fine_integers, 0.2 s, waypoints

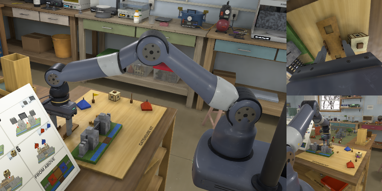R 668 179 30, 0 0 -100, 100 3 0, 52. Base. Camera 119 879 622, 29 -85 -45, -93 -35 7
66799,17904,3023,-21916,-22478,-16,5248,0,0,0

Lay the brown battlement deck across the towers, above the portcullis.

66754,17966,4720,-21926,-22475,-17,4660,6,-7,2
